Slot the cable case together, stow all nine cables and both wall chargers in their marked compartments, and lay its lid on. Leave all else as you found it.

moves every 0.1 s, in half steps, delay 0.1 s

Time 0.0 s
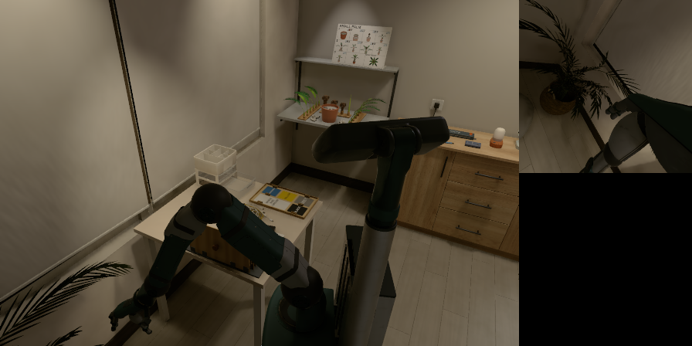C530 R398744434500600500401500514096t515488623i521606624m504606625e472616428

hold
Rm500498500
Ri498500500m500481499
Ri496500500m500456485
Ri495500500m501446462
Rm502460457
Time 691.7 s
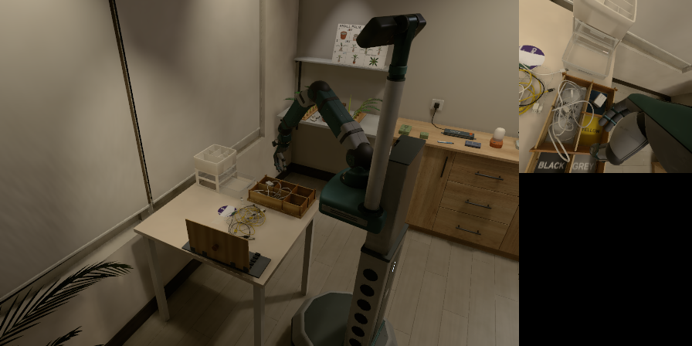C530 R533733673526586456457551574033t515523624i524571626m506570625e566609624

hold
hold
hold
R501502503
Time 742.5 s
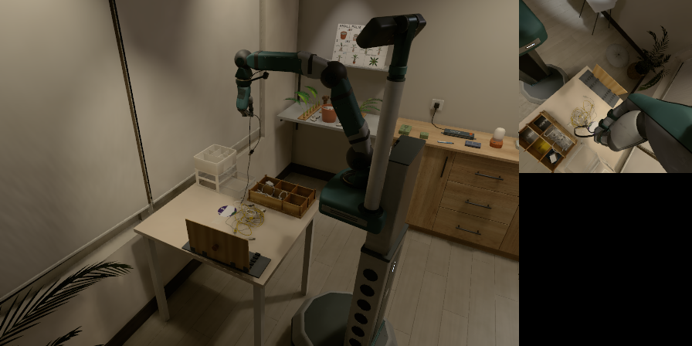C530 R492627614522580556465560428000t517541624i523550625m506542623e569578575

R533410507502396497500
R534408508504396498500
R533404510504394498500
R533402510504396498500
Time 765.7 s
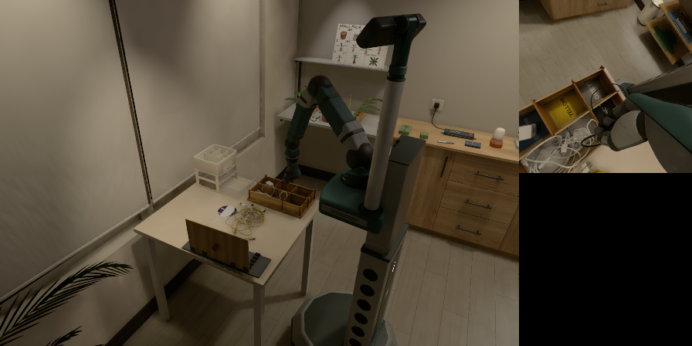C530 R536741654445582517577558472000t517542624i523550625m506542623e564602616

R536542470486530487500
R534540469486526487500
R534542469487526486500
R533542471486524485500
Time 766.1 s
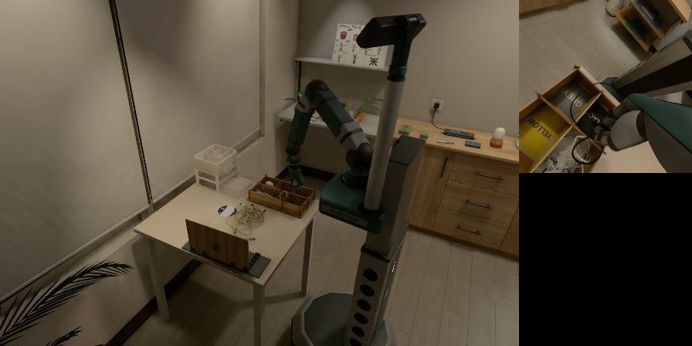C530 R544750648457588520573547450000t517542624i523550625m506542623e562607620

R528546475484522484500
R521552480482518483500
R510558490479514481500
R501562498477508480500
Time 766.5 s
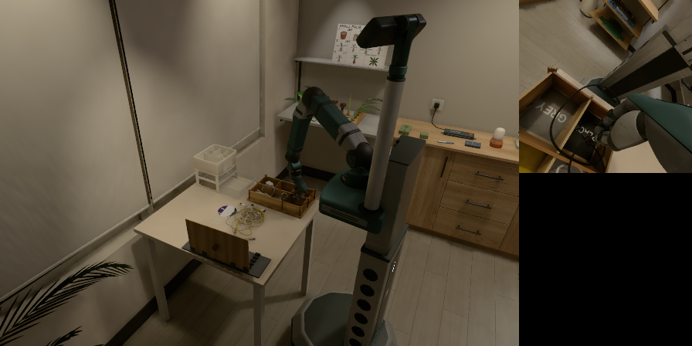C530 R550760643471594515569532435000t517542624i523550625m506542623e560616625

R496564502474506480500
R496560502476504481500
R497538501486504487500
R500516500496502495500
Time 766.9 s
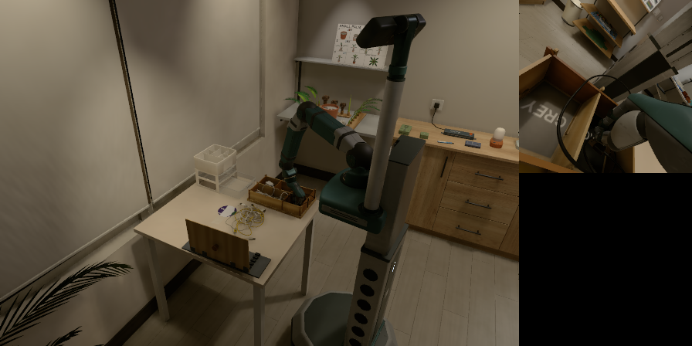C530 R550772643484599499569510428000t517542624i524550625m506542623e556634631

Rt500516494i498492497
Rt499511496i499494498m499499500
hold
Rt499511496
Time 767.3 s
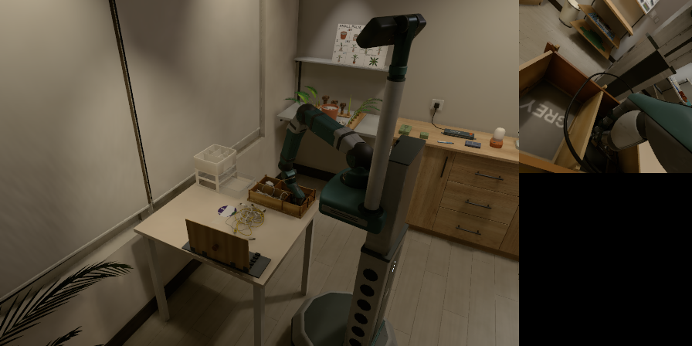C530 R550773643485599499568510428000t517542624i524550625m506542623e555637631

R497500501t499504498i499501499m501506501
R495500504t498491500i500510501m501517503
R494500506t498483501i500519501m501527503
R495500504t498479501i500515500m501526503
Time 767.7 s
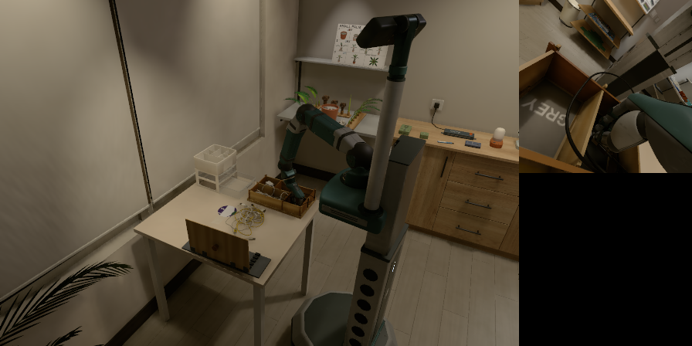C530 R549773643485599499569510428007t516536624i525562626m506555624e555638631

R495498504t499485500i498513498m500521501
R495498504t500493500i498507498m500516501
R499496502t500497500i498505499m500514501
R503496499t500498500m500512501
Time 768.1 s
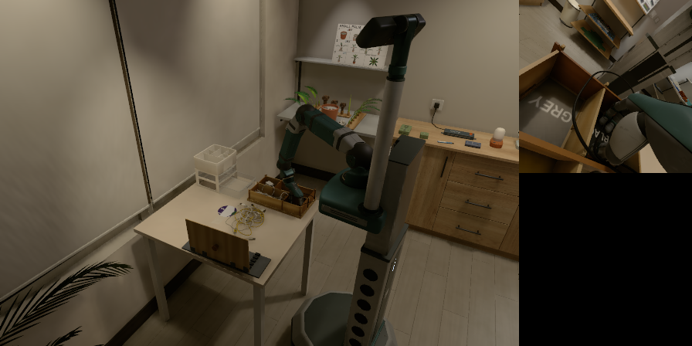C530 R548773645485599499569510428033t515524624i523574624m506569624e555638631

R506492497t500497500i500501500
R507488495t500501500i500503500m501508501
R505480499t501507499i500499501m501500501
R502472501t501514497i500494500m500495500
